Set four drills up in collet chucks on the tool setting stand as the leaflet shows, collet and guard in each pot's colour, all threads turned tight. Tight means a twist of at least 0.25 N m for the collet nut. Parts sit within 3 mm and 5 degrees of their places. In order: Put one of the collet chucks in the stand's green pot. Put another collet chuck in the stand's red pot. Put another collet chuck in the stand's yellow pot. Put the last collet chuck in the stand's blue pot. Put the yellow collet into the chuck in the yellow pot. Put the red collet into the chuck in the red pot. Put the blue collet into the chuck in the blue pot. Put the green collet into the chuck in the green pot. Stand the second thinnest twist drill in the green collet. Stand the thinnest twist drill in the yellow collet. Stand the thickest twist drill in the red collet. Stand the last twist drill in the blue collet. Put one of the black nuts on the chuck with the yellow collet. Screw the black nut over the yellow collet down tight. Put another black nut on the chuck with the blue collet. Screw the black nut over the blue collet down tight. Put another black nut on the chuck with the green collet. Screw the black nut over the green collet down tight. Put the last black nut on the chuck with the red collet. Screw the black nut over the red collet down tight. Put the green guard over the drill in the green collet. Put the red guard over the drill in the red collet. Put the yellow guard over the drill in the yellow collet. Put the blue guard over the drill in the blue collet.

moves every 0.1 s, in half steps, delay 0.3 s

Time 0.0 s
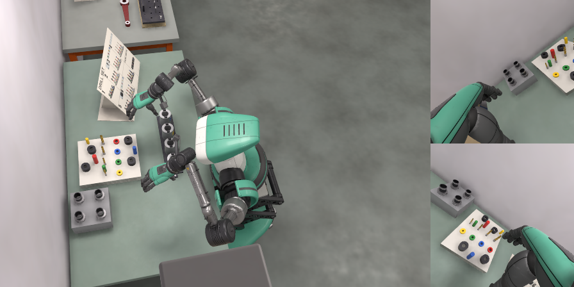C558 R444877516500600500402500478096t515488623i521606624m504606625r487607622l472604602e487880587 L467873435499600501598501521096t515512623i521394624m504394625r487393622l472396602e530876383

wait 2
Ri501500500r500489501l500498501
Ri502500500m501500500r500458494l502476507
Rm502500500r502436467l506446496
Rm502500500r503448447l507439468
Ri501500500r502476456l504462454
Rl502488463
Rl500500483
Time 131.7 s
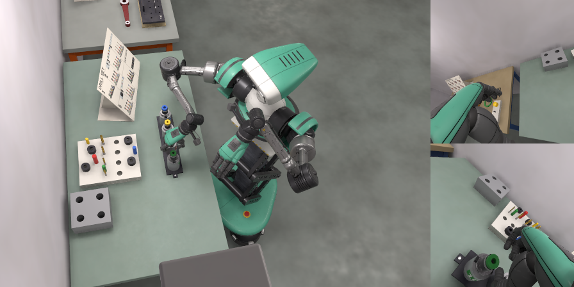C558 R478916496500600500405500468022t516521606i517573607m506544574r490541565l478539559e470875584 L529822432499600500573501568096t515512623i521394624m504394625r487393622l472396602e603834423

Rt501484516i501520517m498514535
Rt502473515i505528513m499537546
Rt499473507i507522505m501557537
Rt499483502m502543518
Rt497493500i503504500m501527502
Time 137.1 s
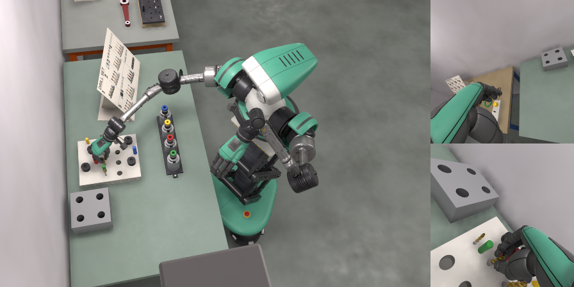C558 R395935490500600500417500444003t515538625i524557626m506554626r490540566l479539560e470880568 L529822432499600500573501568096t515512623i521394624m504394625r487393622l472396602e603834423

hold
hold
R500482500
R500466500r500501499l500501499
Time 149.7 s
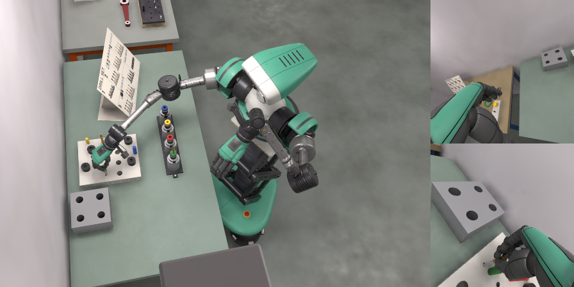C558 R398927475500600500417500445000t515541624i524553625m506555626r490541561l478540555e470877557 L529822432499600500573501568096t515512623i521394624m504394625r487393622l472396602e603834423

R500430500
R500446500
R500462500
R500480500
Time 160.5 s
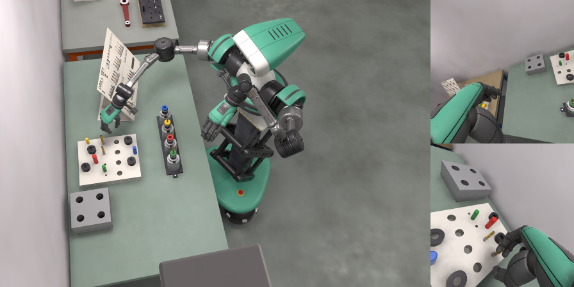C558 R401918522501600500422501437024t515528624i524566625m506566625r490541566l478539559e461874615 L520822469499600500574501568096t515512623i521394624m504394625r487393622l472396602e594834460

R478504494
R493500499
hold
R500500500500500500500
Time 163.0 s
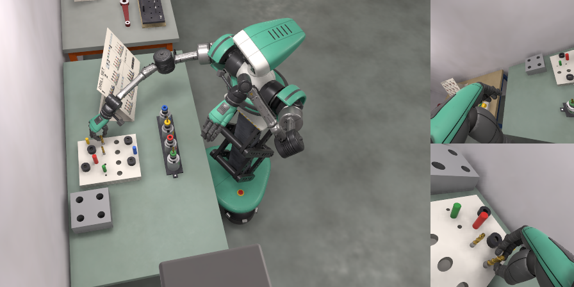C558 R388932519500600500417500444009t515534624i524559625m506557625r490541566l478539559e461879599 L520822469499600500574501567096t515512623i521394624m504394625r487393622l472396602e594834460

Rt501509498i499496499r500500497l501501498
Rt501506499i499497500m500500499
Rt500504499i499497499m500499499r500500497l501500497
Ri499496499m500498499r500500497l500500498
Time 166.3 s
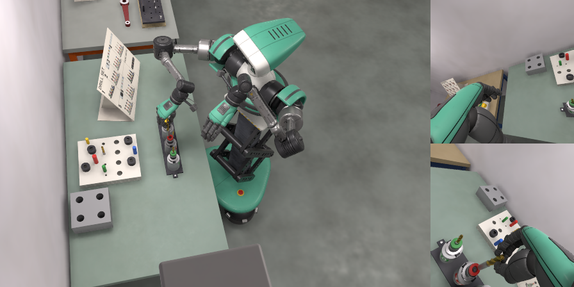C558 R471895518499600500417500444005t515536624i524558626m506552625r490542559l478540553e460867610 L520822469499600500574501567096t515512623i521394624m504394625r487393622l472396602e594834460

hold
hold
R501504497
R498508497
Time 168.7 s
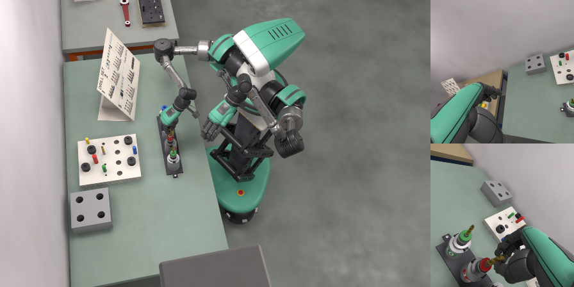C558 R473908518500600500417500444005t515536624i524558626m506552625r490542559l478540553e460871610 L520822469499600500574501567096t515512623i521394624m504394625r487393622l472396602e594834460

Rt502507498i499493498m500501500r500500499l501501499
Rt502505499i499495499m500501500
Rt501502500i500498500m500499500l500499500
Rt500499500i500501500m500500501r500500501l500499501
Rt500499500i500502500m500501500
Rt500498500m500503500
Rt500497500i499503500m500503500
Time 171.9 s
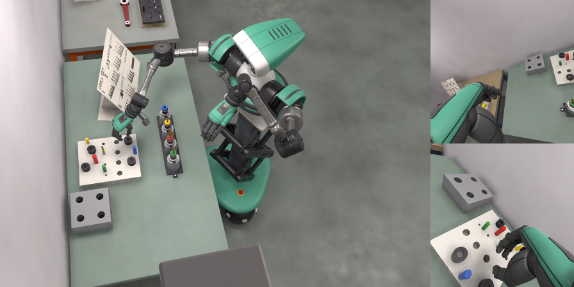C558 R417913509501600500414501449022t515529625i524565625m506565625r490540566l478539559e460872604 L520822469499600500574501567096t515512623i521394624m504394625r487393622l472396602e594834460

R438526491
R457516492
R476508495
hold
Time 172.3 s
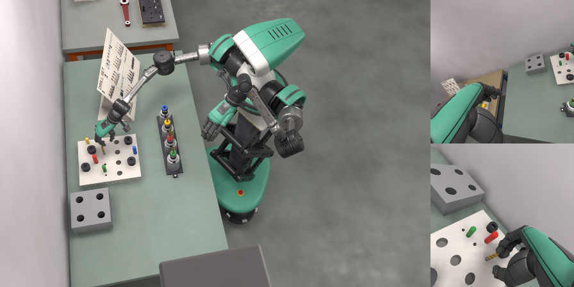C558 R397921505501600500413501451022t515529625i524565625m506565625r490540566l478539559e462874591 L520822469499600500574501568096t515512623i521394624m504394625r487393622l472396602e594834460

hold
hold
hold
hold
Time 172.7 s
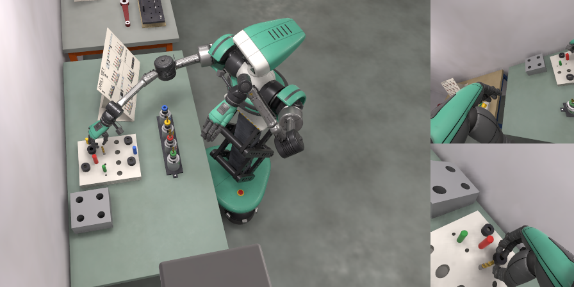C558 R391923504501600500412500452022t515529625i524565625m506565625r490540566l478539559e464874585 L520822469499600500574501567096t515512623i521394624m504394625r487393622l472396602e594834460

R503514501
R503530501
R502536499
R500534500
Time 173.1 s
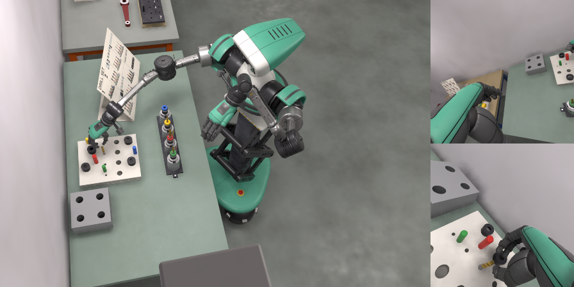C558 R391923504500600500412500452022t515529625i524565625m506565625r490540566l478539559e464874585 L520822469499600500574501567096t515512623i521394624m504394625r487393622l472396602e594834460

R500530500
R501522502
R500510500
hold
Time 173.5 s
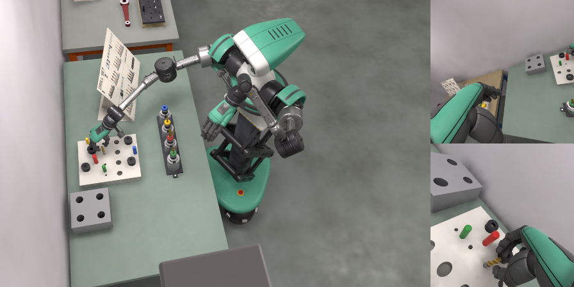C558 R392931504500600500412500452022t515529625i524565625m506565625r490540566l478539559e464877584 L520822469499600500574501567096t515512623i521394624m504394625r487393622l472396602e594834460

hold
Rt500503500i500498500m500497500
Rt500506500i500495500m500495500
hold
R501500502t500505500i500495500m500495500
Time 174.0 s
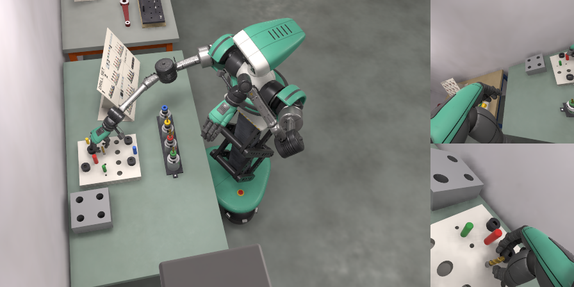C558 R391933504500600500412500452021t515529625i524565625m506564625r490540566l478539559e465878584 L520822469499600500574501567096t515512623i521394624m504394625r487393622l472396602e594834460

Rt500505500i500495500m500495500
Rt500505500i500495500m500495500
Rt500505500i500495500m500495500
Rt500502500i499499500m500499500
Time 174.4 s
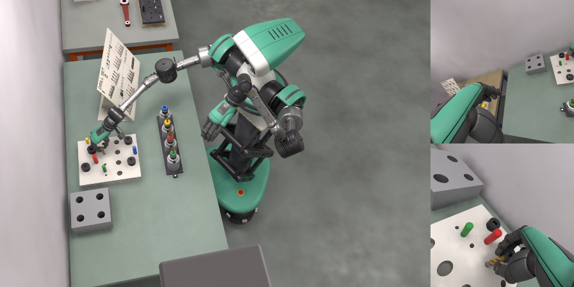C558 R392934504500600500412500452009t515535625i524559625m506559625r490540566l478539559e465878584 L520822469499600500574501567096t515512623i521394624m504394625r487393622l472396602e594834460

Rt501506498i499497499m500498499r500500499
Rt501508497m500498498r500500497l501500497
Rt501509497i499494498m500496498
Rr500500497
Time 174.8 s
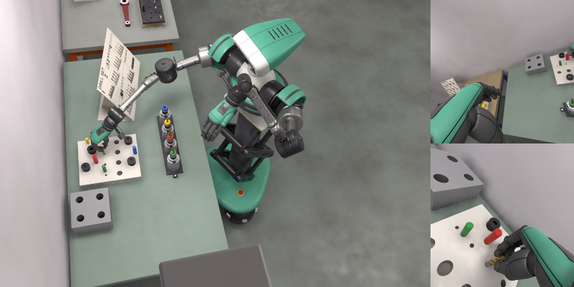C558 R392933504500600500412500452005t515536625i524557626m506555626r490540566l478539559e465878584 L520822469499600500574501567096t515512623i521394624m504394625r487393622l472396602e594834460

Rr500500497l500500498
hold
hold
R500484500r499501498l500501499
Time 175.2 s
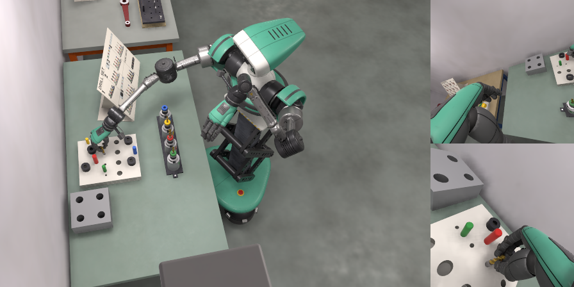C558 R392934504500600500412500452003t515538625i524557626m506554625r490540562l479539556e465878584 L520822469499600500574501567096t515512623i521394624m504394625r487393622l472396602e594834460

R500466500
R500456500
R503456501
R511458512
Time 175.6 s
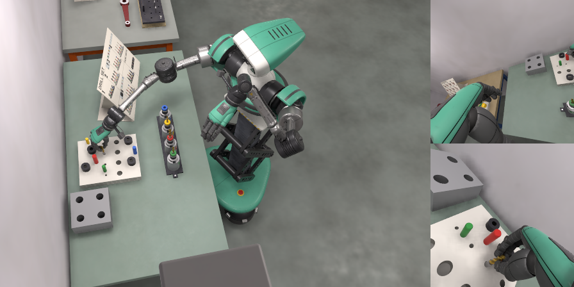C558 R392932504500600500412500452003t515538625i524557626m506554625r490541560l479540555e464878584 L520822469499600500574501567096t515512623i521394624m504394625r487393622l472396602e594834460

R524458526
R538460547
R551460563
R561464571
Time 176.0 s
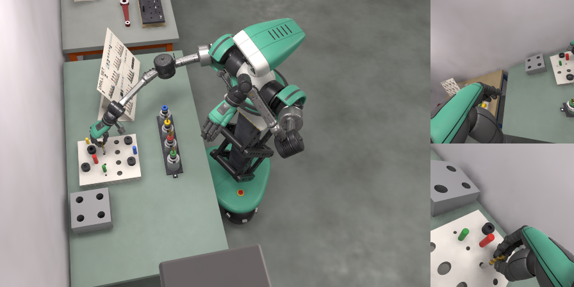C558 R393922506500600500412500452003t515538625i524557626m506554625r490541559l478540554e463874588 L520822469499600501574501567096t515512623i521394624m504394625r487393622l472396602e594834460

R564466572
R564468572
R564468572
R565470574
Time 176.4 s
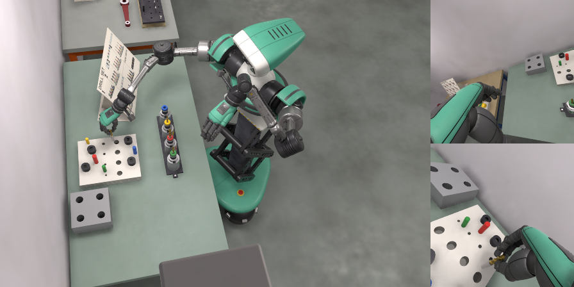C558 R404914519499600499412499452003t515538625i524557626m506554625r490541559l478540554e460872608 L520822469499600501574501567096t515512623i521394624m504394625r487393622l472396602e594834460

R565472574
R563472575
R565472574
R564472572
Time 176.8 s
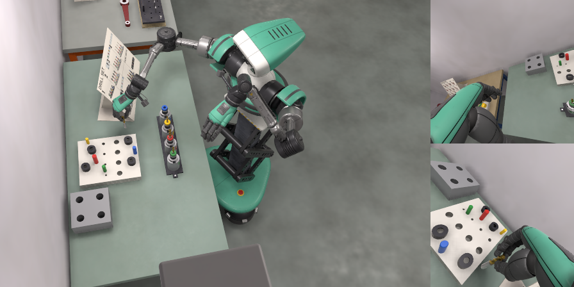C558 R418908535499600499412499452003t515538625i524557626m506554625r490541559l478540554e463870628 L520822469499600501574500567096t515512623i521394624m504394625r487393622l472396602e594834460

R564472572
R558474566
R550478557
R539484545
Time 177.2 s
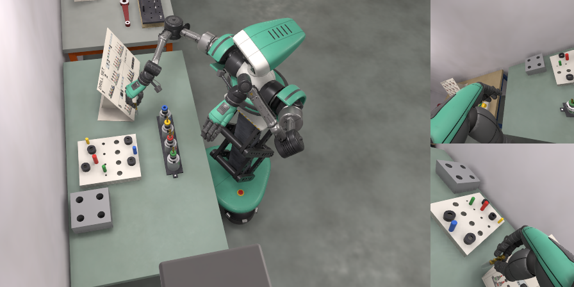C558 R432902551499600499412499452003t515538625i524557626m506554625r490541559l478540554e470866645 L520822469499600501574500567096t515512623i521394624m504394625r487393622l472396602e594834460

R527488531
R513492515
R503496505502498499500
hold
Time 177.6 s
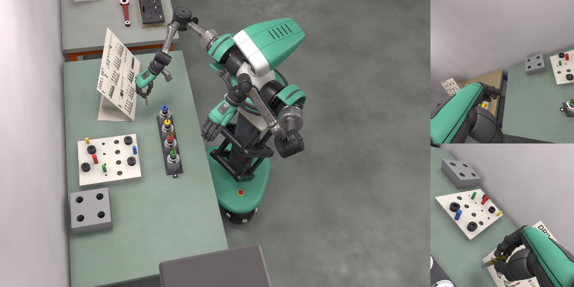C558 R442898563499600499412499452003t515538625i524557626m506554625r490541559l478540554e480862658 L520822469499600500574501567096t515512623i521394624m504394625r487393622l472396602e594834460

hold
hold
B496505500
Rt502508498i498494498m500498500l500500499 B489514499
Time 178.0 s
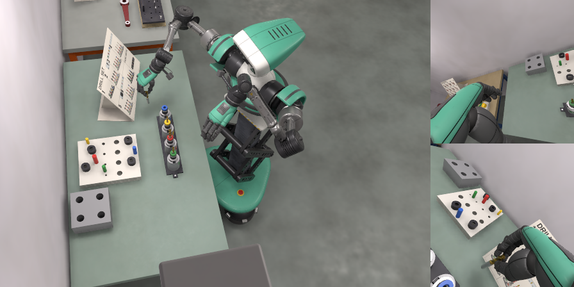C558 R442897564500600500413500451003t515538625i524557626m506554625r490541559l478540554e482861660 L520822469499600500574501567096t515512623i521394624m504394625r487393622l472396602e594834460

B482523498
B478529498
B478530499
B480526499
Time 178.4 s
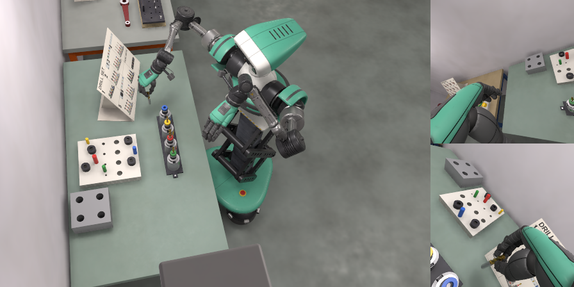C558 R446898564501600500413501451003t515538625i524557626m506554626r490541559l478540554e485861659 L523823469500600500574500567096t515512623i521394624m504394625r487393622l472396602e597834460

B486519499
B493510499
hold
hold
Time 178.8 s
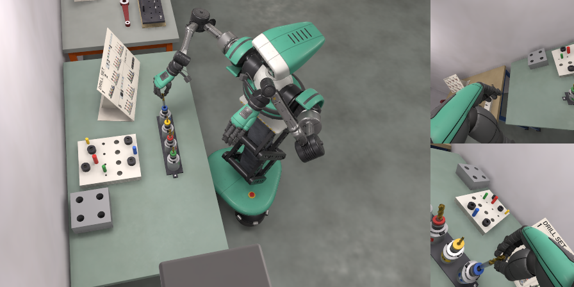C558 R464896561499600500413499452003t515538625i524557626m506554626r490541559l478540553e500861657 L541822465498600501574501567096t515512623i521394624m504394625r487393622l472396602e612834457

hold
hold
hold
hold
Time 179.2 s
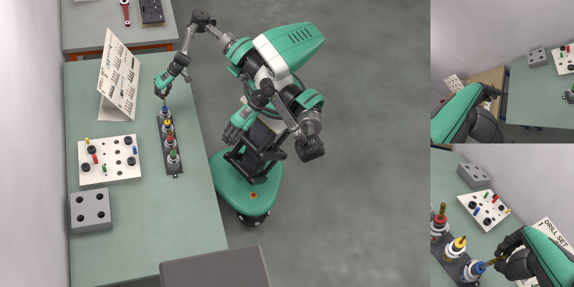C558 R463897561500600500412500452003t515538625i524557626m506554626r490541559l478540553e504861656 L540822466499600500574500567096t515512623i521394624m504394625r487393622l472396602e615834456

hold
hold
hold
R501502502
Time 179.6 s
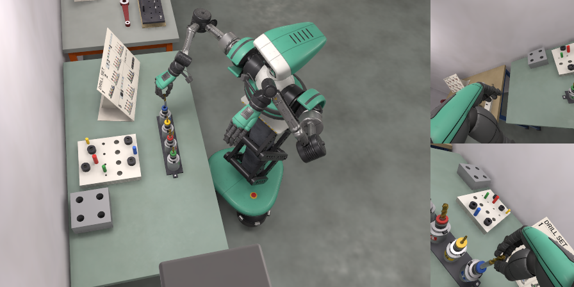C558 R464897561500600500412500452003t515538625i524557626m506554626r490541559l478540553e504861656 L542822465499600500574501567096t515512623i521394624m504394625r487393622l472396602e615834456

R503504501
hold
hold
hold
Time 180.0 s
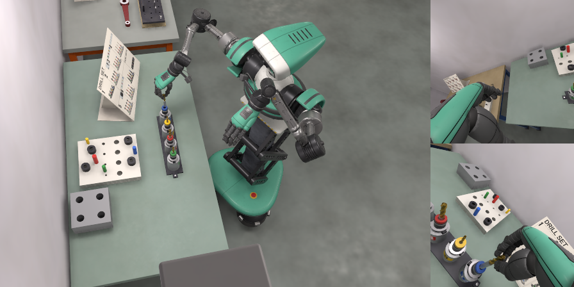C558 R464898561500600500412500452003t515538625i524557626m506554626r490541559l478540553e504861656 L541822465499600500574501567096t515512623i521394624m504394625r487393622l472396602e615834456

hold
R500500500
hold
hold
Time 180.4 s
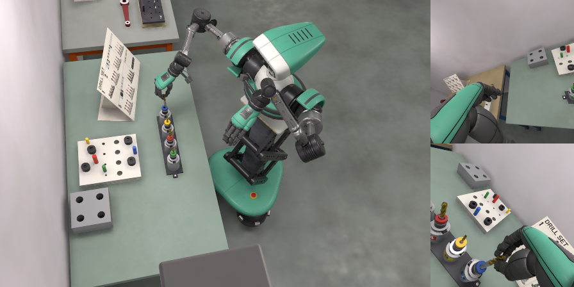C558 R464898561500600500412500452003t515538625i524557626m506554626r490541559l478540553e504861656 L541822465499600500574501567096t515512623i521394624m504394625r487393622l472396602e615834456

hold
R497498502
R495496503
hold
R498498501
hold
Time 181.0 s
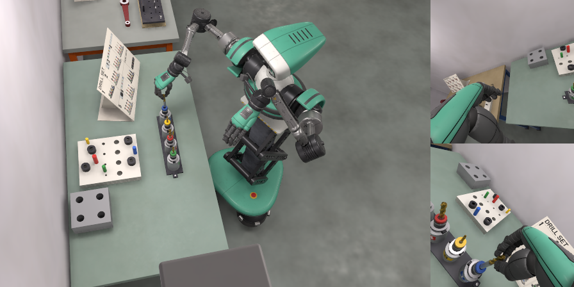C558 R463898561500600500412500452003t515538625i524557626m506554626r490541559l478540553e504861656 L541822465499600500574501567096t515512623i521394624m504394625r487393622l472396602e615834456

hold
hold
R500504500
R500510500t501507498i499494498m500497498r500501500
R500510500
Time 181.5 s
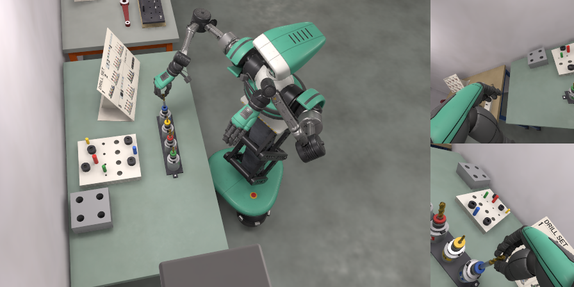C558 R463898562500600500412500452003t515538625i524557626m506554626r490541559l478540553e504861656 L541822465499600500574501567096t515512623i521394624m504394625r487393622l472396602e615834456

R500508500
R500506500
R500506500
R500508500
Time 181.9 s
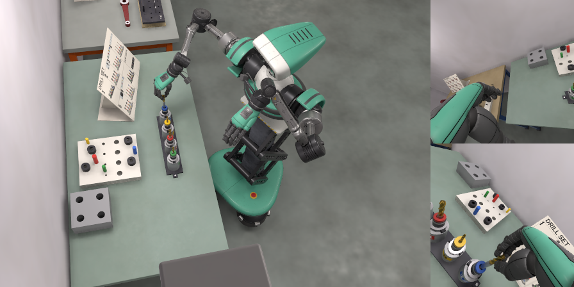C558 R463900562500600500412500452003t515538625i524557626m506554625r490542559l478540553e504861657 L541822465499600500574501567096t515512623i521394624m504394625r487393622l472396602e615834456

R503508501
hold
R500500500
hold
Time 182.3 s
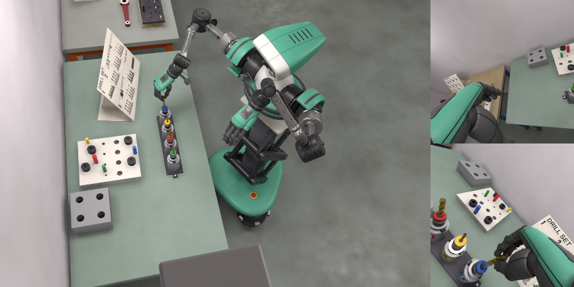C558 R463901562500600500413500452003t515538625i524557626m506554625r490542559l478540553e504861657 L541822465499600500574501567096t515512623i521394624m504394625r487393622l472396602e615834456

hold
R503506501
R504512503
R502518503
R501522502
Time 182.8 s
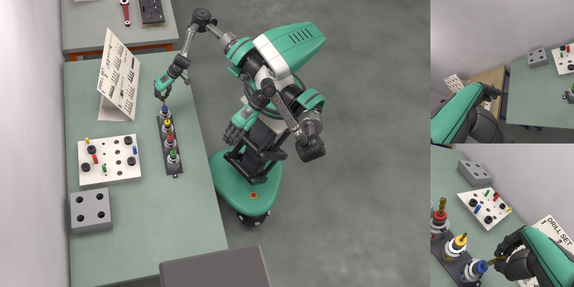C558 R463902562500600500412500452003t515538625i524557626m506554625r490542559l478540553e504861657 L541822465499600500574501567096t515512623i521394624m504394625r487393622l472396602e615834456

R502524499
R502524499
R500520500
R500514500
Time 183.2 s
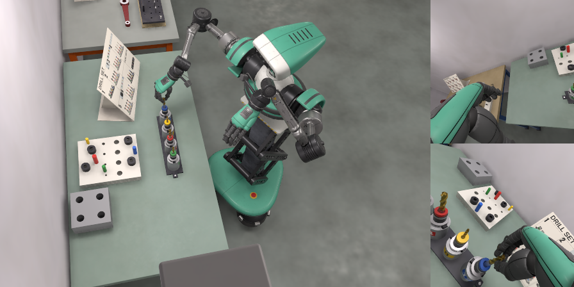C558 R463906562500600500412500452003t515538625i524557626m506554625r490542559l478540553e505861658 L541822465499600500574501567096t515512623i521394624m504394625r487393622l472396602e615834456

hold
R500502500
hold
Rm500498500
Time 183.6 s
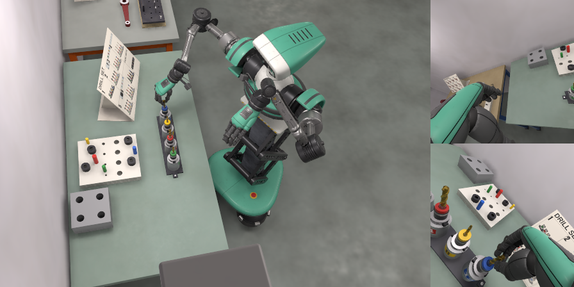C558 R463910562500600500412500452003t515538625i524557626m506554625r490542559l478540553e505862658 L541822465499600500574501567096t515512623i521394624m504394625r487393622l472396602e615834456

Rt500506499i499496499m500499500
Rt500502500i500499500
Rt500499500i500501500m500500499
Ri500501500m500501500
Rt500498500i500502500m500503500
Rt500498500i500503500m500504500
Rt500494499i500506499m500507499r500500501l500500501
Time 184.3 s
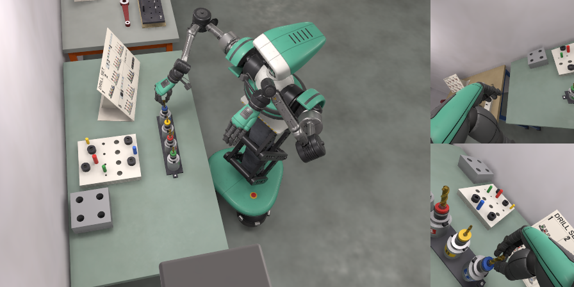C558 R463910562500600500412500452005t514536625i525558626m506554625r490542559l478540553e505862657 L541822465499600500574501567096t515512623i521394624m504394625r487393622l472396602e615834456

Rt501493499i499507499m500508500r500500502l500500502
Ri499504499l500500503
Rr500500502l500500503
R500496500t500499500r500500502
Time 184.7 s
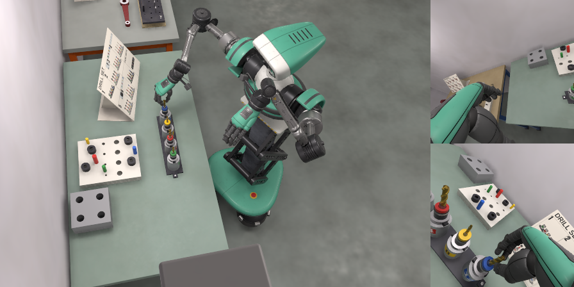C558 R463911562500600500412500452014t514533625i524562626m506560625r490542559l478540554e505862657 L541822465499600500574501567096t515512623i521394624m504394625r487393622l472396602e615834456

R501478502r500500502l501500502
R500456500t500498500i500503500m500503500r500500502
R495440496t500492500i500509500m500509500r500500502
R490436490t500487500i500514500m500514500l500500501
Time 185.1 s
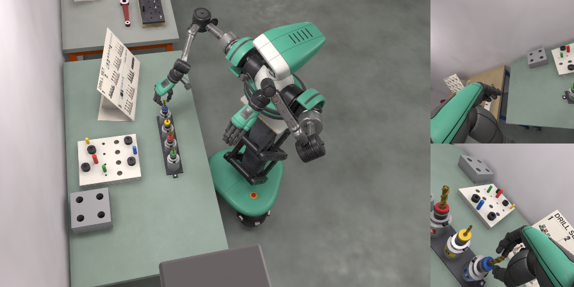C558 R463910562500600500412500452022t515528624i524565625m506564625r490542562l478540557e505862657 L541822465499600500574501567096t515512623i521394624m504394625r487393622l472396602e615834456

R472456475t500487500i500512500m500513500r500499501
R451482459t500492500r500499501l500499501
R437512446m500503500
R430534441r500499501
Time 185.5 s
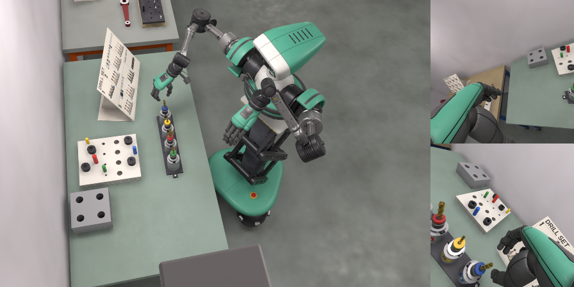C558 R461897560500600500412500452042t515519624i524575625m506575625r490542564l478540559e503861656 L541822466499600500574501567096t515512623i521394624m504394625r487393622l472396602e615834456

R430550441l501500500
R434556443e466520439
R437558446
R437558446
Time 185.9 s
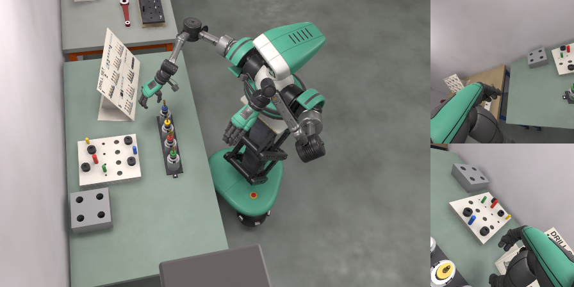C558 R448901548501600500413501452052t515513624i524580625m506580625r490541565l478539559e493866644 L541822465499600500574501567096t515512623i521394624m504394625r487393622l472396602e615834456

R436562447
R436562447
R442556450
R450548457
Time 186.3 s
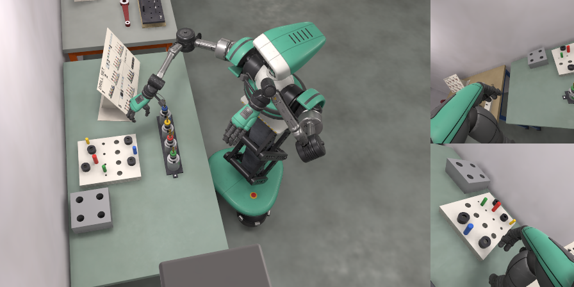C558 R434914536501600501413501451052t515513624i524580625m506580625r490540566l479539559e486871630 L541822466499600500574501567096t515512623i521394624m504394625r487393622l472396602e615834456

R462538469
R472526479
R485514490
hold
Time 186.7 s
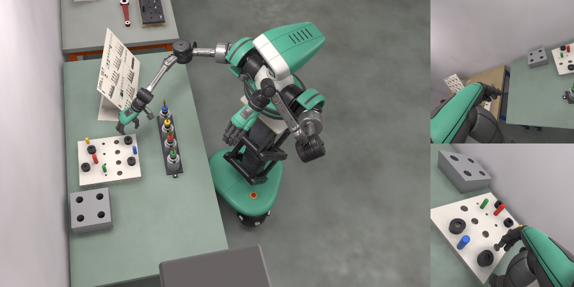C558 R422925526501600501413501452052t515513624i524580625m506580625r490540566l479539559e483876615 L541822465499600500574501567096t515512623i521394624m504394625r487393622l472396602e615834456

hold
hold
R500512500
R498528501
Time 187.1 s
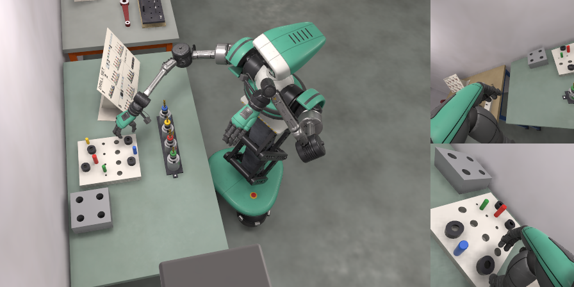C558 R419928524500600500412500452052t515513624i524580625m506580625r490540566l479539559e483878610 L541822465499600500574501567096t515512623i521394624m504394625r487393622l472396602e615834456

R498544501
R500554500
R501548502
R501536502
